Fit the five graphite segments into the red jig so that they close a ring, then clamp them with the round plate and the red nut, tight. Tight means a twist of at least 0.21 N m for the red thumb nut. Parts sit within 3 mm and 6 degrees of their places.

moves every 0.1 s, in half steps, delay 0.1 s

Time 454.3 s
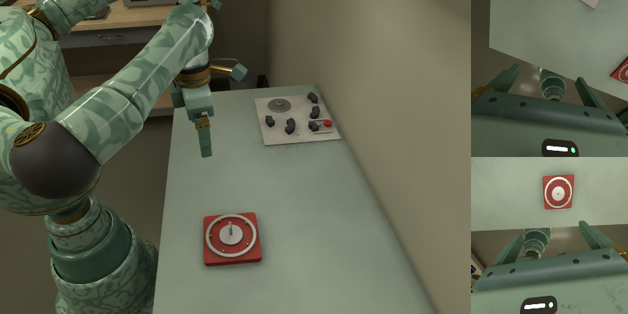C542 R477607385500600500526500403110e444565322 L464615492500600500526500404110e408568537

hold
B500501497
B500503491
L498500500 B500506482
R498498500 B500510472
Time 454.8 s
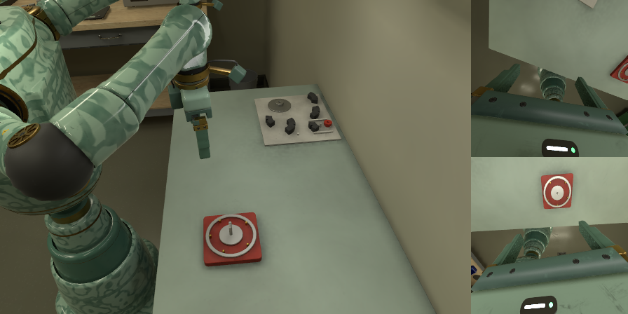C542 R476607384500600500524500403110e443565321 L465615491500600500525500403110e410568537

R498498500 B500513462
B500516454
B500518446
L500498500 B501521439
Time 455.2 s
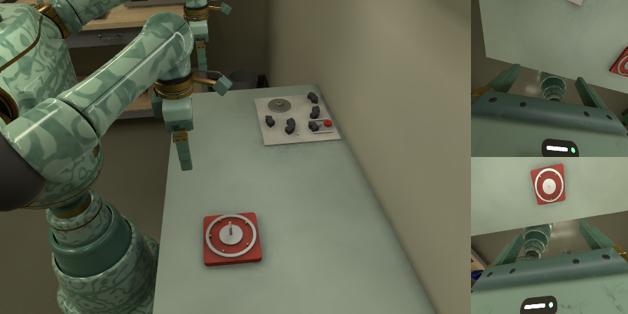C542 R469607375500600500512500401110e430564318 L471615483500600500512500401110e420569536

B501523434
B501524429
B501525425
B501527421
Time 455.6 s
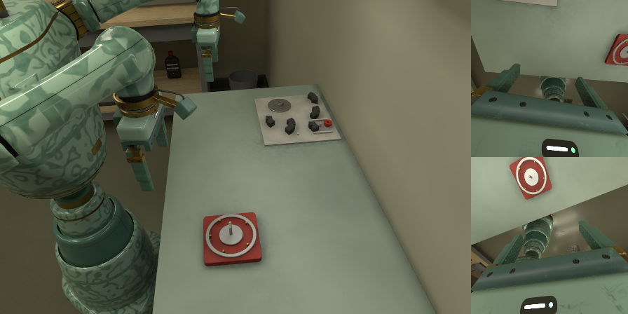C542 R455607363500600500491500400110e406565314 L480615467500600500492500400110e440568530

B501528419
B501527420
B501527421
B501527422
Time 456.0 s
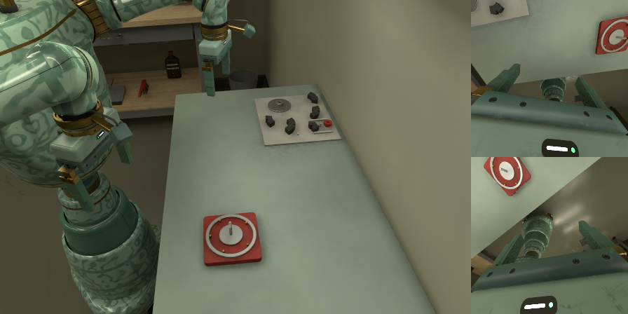C542 R436607352500600500467500405110e376565317 L485615448500600500468500405110e461568518

B501525425
B501524430
B501522435
B500520441
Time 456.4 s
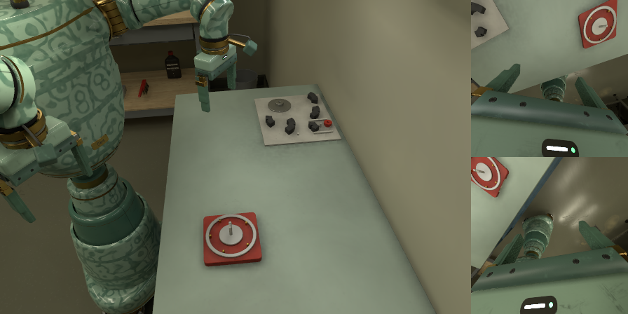C542 R416607347500600500447500415110e350565326 L485615429500600500448500415110e479568503

B500518448
B500515456
B500512465
B500509474
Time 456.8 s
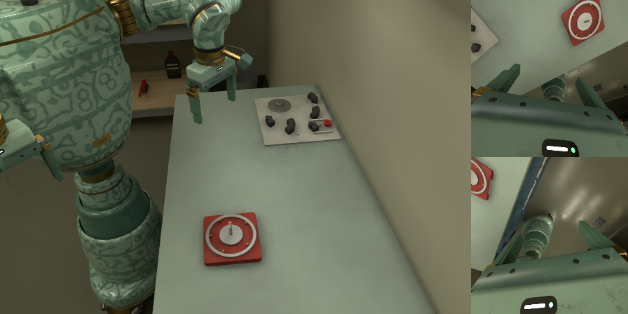C542 R403607346500600500435500424110e333565336 L483615417500600500435500424110e488568490

B500506483
hold
hold
hold
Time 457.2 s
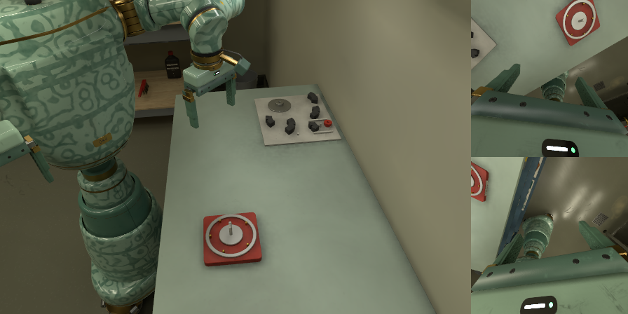C542 R399607346500600500432500427110e327565340 L482615414500600500432500426110e491568485

hold
R500504500 L500504500
R500514500e500514498 L500516500e500502500
R500526500e502526496 L500528500e502510500
R500538500e502536494 L500536500e504520502
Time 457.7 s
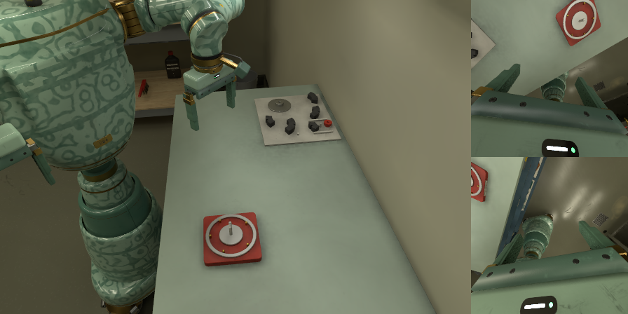C542 R399609346500600500432500427110e328566340 L482617414500600500432500426110e491569485

R500544500e502538494 L502542500e506526500
R500544502e502542494 L500544502e508532499
R500544500e504544494 L500544500e510536497
R500546500e503548492 L500546500e508536497
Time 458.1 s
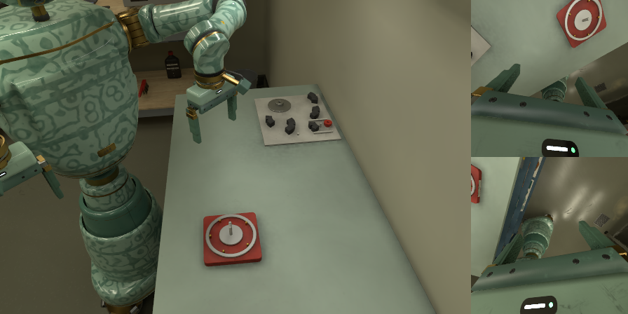C542 R400619346500600500432500427110e328574339 L483627414500600500432500426110e493575485

R500544500e503548492 L498544500502500502500e508536497
R500542500502500500500e503548492 L498544502e510538497
R498544502e505548492 L500544502e512538497
R498544502e505546492 L500542500e512538497
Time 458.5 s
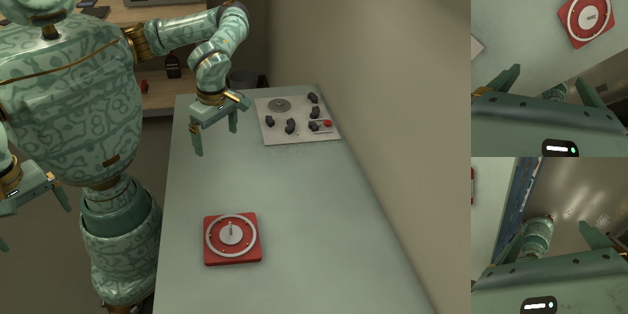C542 R400629345500600500432500427110e328585337 L483637414499600501432500426110e495583485

R500544500e503548490 L500544500e512540499
R500538500e505544490 L500538502e512534497
R498530502e503536492 L500530500e510528497
R498530502e504532494 L498530500e508526497
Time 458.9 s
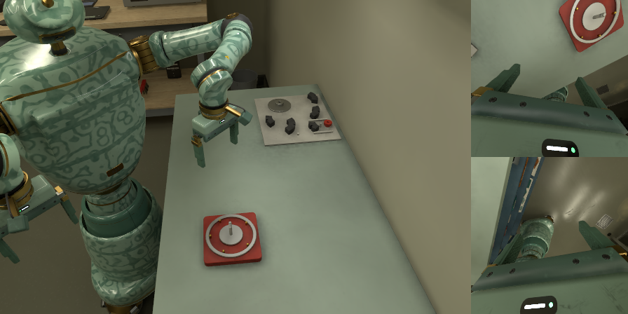C542 R400639345500600500432500427110e329595335 L483646414499600501432500426110e497591484

R500532500e503534492 L498532502e510526497
R500532500e505536492 L500532502e510526499
R500532502e505538492 L500532500e510530499
R498532502e505540492 L498534500e510532497
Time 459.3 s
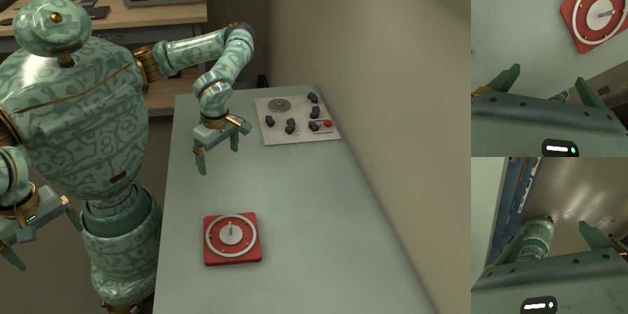C542 R400646346500600500432500427110e329603333 L483653414499600501432500426110e499597484

R498534500e503540492 L498534502e510530499
R498530500e503536492 L498530502e510526499
R498532502e503538492 L498530502e510526497
R498530502e505538492 L498530502e510526497
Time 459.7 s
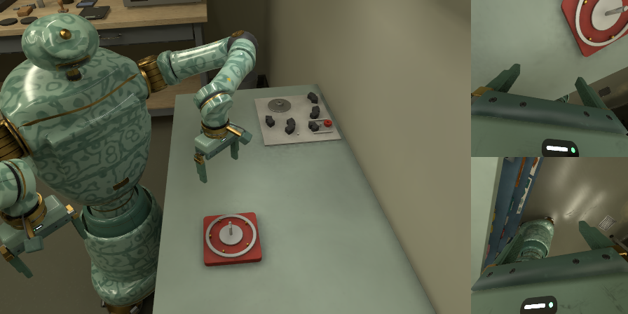C542 R400653346500600500432500427110e329611331 L483661414499600501432500426110e501604483

R498522502498500500500e503532492 L498522500498500498500e506520502
R498510502e504524494 L498510502e502508502
R498502502
hold
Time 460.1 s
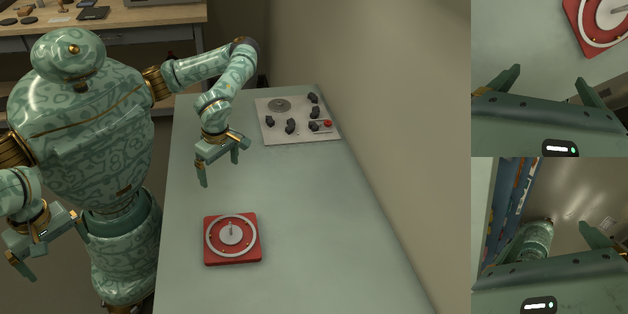C542 R399657346500600499432500427110e330618329 L483665414500600500432500426110e502608484

hold
hold
hold
L510500523500506500460
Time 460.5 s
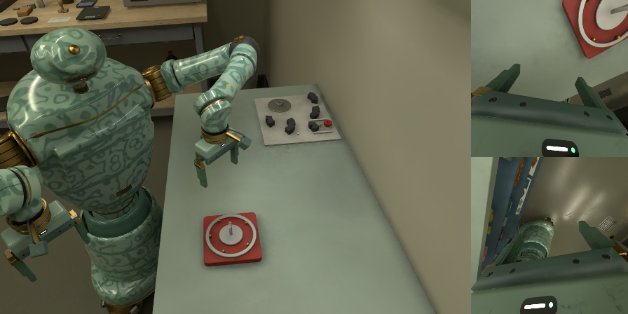C542 R399657346500600499432500427110e330619329 L483665414500600500432500426110e502607484

L522500550500512500460
L532502574500518500460
L537502585500520500467
L541502591502522500500
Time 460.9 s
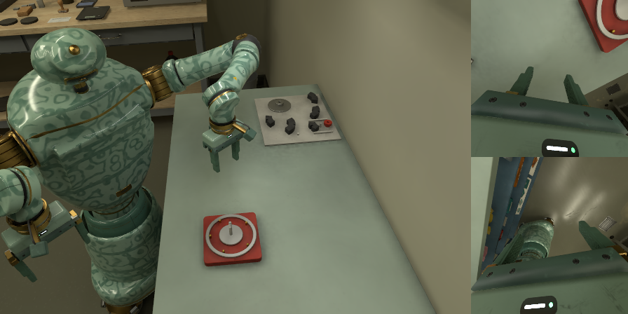C542 R399657346500600500432500427110e330619329 L488665426500600500425500434047e503610494

L542502593502522500500
L542504595502522500500
L544504595502524500500
L544502595502524500500
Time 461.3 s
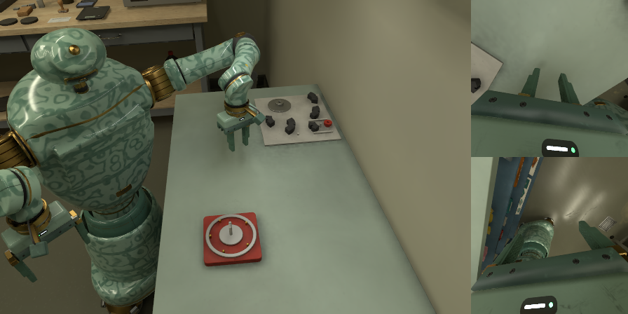C542 R399657346500600500432500427110e330619329 L497666446500600500415500447038e502617516

L542502595502524500500
L544502595502524500500
L544502595502522500500
L544502595502522500500
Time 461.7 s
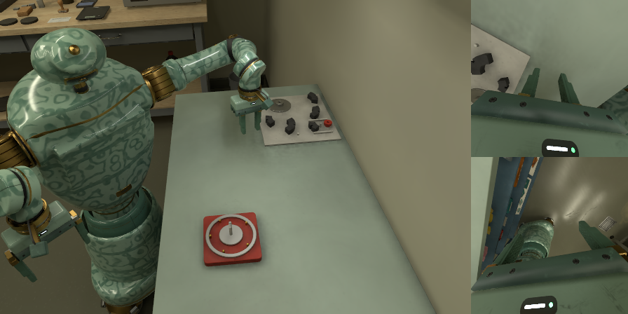C542 R399657346500600500432500427110e330619329 L507666467500600500407499463038e495626534

L544502595502524500500
L544504593502522500500
L544506593502522498500
L539506587502522498500
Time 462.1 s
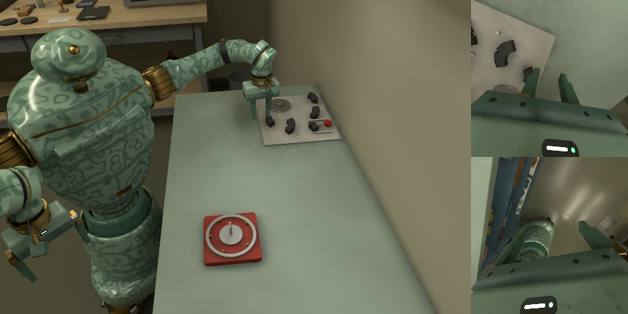C542 R399657346500600500432500427110e330619329 L516667487499600500402499480038e485634547

L534510576502518500500
L524514552502512500500
L514516529502506500500
L505512514
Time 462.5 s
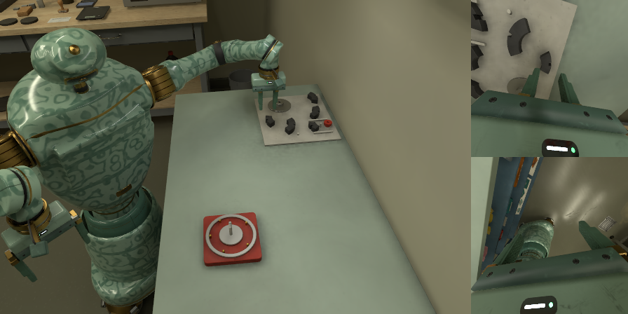C542 R399657346500600499432500427110e330619329 L522669501499600500400500492038e479639553

hold
L500500502
hold
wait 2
L502518500
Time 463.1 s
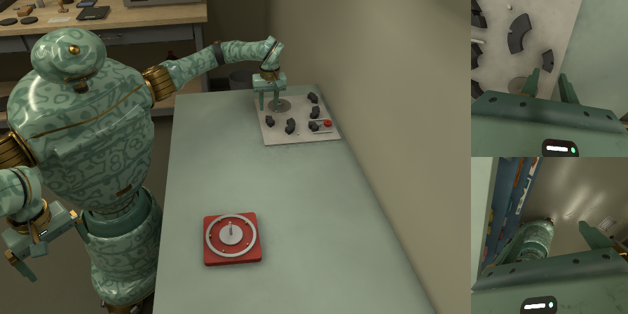C542 R399657346500600499432500427110e330619329 L523671502499600501400500492038e478639553

L506536500
L506542500498502498500
L504540500e490518505
L500532500e494516502
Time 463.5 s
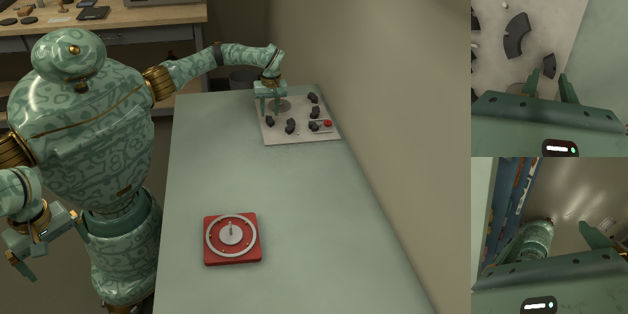C542 R399657346500600499432500427110e330619329 L524678502500600500400500493038e477641554

L500522500e496508502
L500510500e498506500
Le500502500
hold
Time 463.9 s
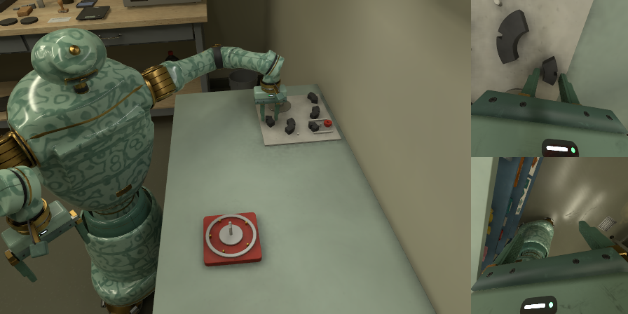C542 R399657346500600499432500427110e330619329 L524682502500600500400500493038e476643554

hold
hold
hold
L500498502500500500481
hold
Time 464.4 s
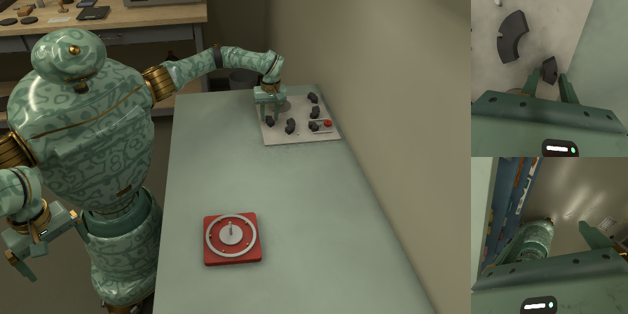C542 R399657346500600499432500427110e330619329 L524682502500600500400500493033e476643554

L498500500
L498500500
L498486500500498500500
L500460500
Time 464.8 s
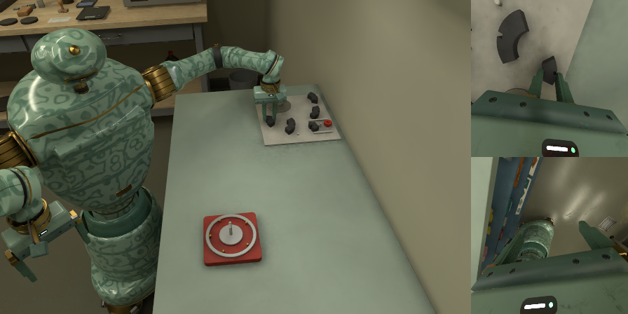C542 R399657346500600499432500427110e330619329 L524682502500600500400500492024e476643554

L497440492500492500500
L494430480500478500500
L491436463500468502500
L489450443500464502500
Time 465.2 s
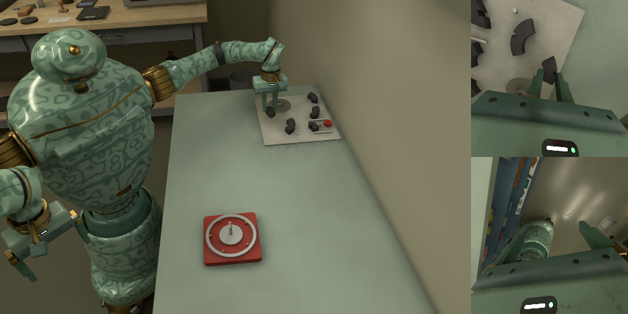C542 R399657346500600499432500427110e330619329 L523669499501600500402501481024e479639553

L486466429500464500500
L484480421500464500500
L484490419500464500500
L484494419498464500500
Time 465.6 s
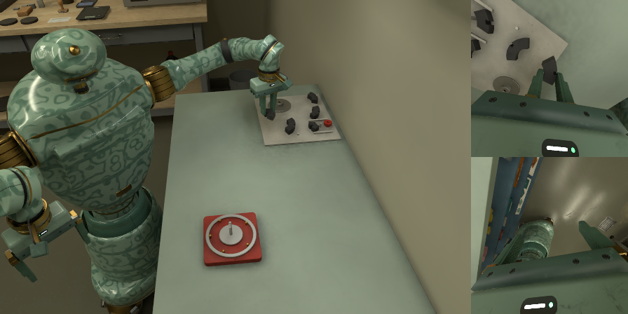C542 R399657346500600499432500427110e330619329 L521663483500600501411501455024e488633544

L484498421498464500500
L484498421498462500500e532470449
L484498419498462500500e530468445
L484498419498464500500e529472441
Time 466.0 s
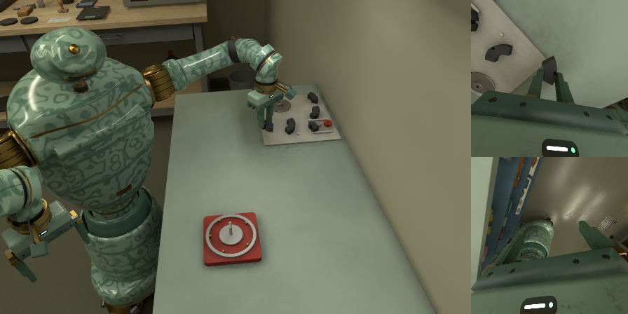C542 R399657346500600499432500426110e330618329 L517662465500600501427501432024e496627533

L486500419498464500500e527476438
L487500417498464500500e525474434
L484498419498464498500
L484496421498464498500
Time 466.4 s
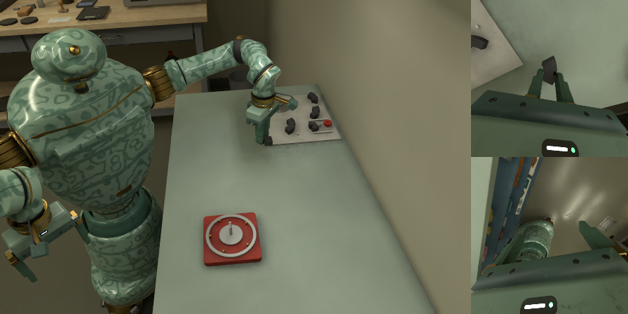C542 R399657346500600499432499427110e330619329 L514663447500600501448500415024e502621519

L486498419498464500500
L486498419498464500500
L486498419498462498500
L486498419498462498500
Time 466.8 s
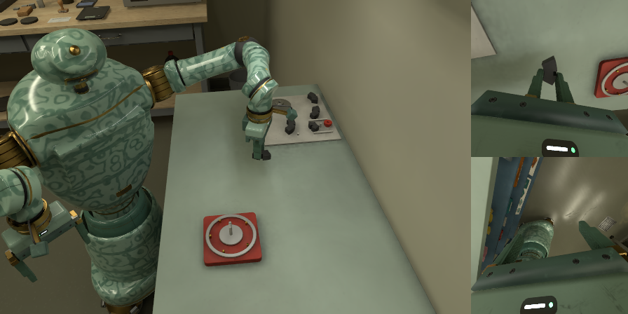C542 R399657346500600499432499427110e330619329 L510663429500600501473501404024e504616503

L486498419498464500500
L486498419498464500500
L486498419498464498500
L486498419500464498500
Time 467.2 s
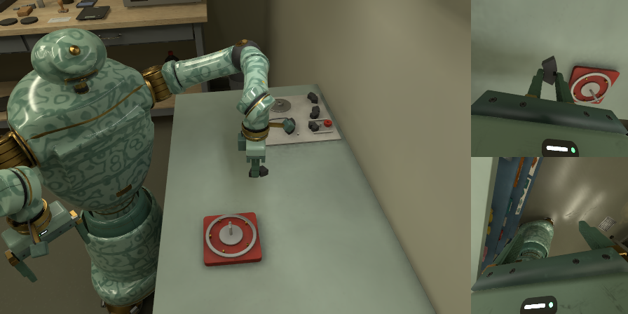C542 R399657346500600499432499427110e330619329 L507663411499600501501501400024e503611485

L488498419500464498500
L487498417498464498500
L486500419498464498500
R498498502 L486500419498462498500
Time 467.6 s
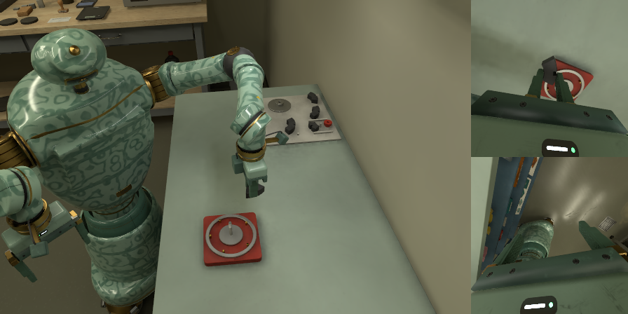C542 R399657346500600499432499427110e330619329 L504663393500600501528501404024e498608467

L488500419498462498500
L488504419498464498500
L488510425498466498500
L491520433498468498500
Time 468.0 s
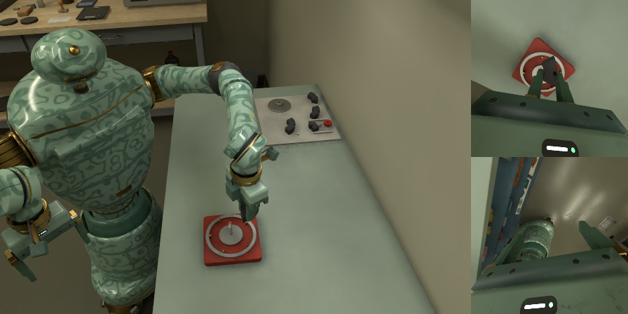C542 R399657346500600499432499427110e330619329 L500664375499600501553501415024e489609448

L494526450498476498500
L500528474498486498500
L503522492498494498500
L502510500
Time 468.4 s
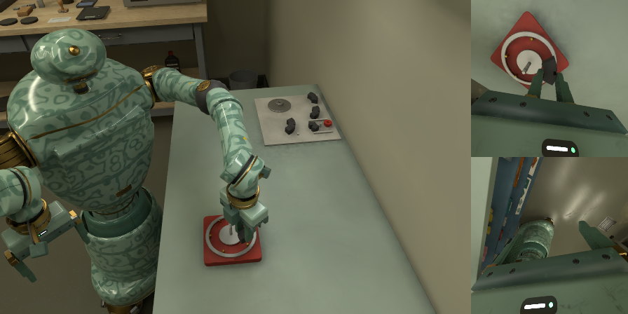C542 R399657346500600499432500427110e330619329 L499670366500600500566500425024e480616436

L500502502
hold
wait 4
L498496502
hold
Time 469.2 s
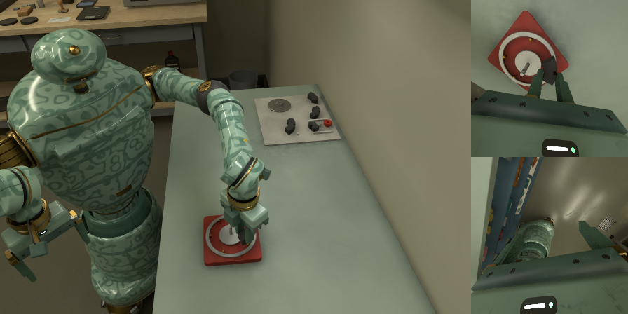C542 R399657346500600500432500427110e330619329 L499671366500600500566500425024e481616436

hold
hold
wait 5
L494512502500498500500
L488524505500496500500
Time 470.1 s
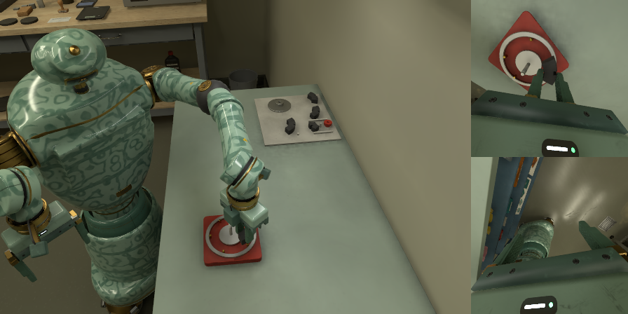C542 R399657346500600500432500427110e330619329 L499671366500600500566500425024e481616436

L490522505
L494516502
L498514502
L500516502
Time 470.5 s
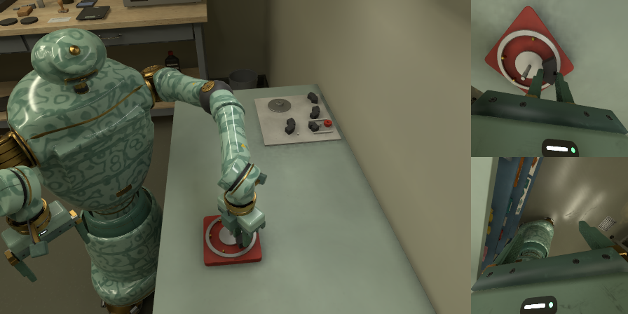C542 R399657346500600500432500427110e330619329 L497676367500600500567500426024e482617438

L500516500
L500514500
L498510502
L498506502
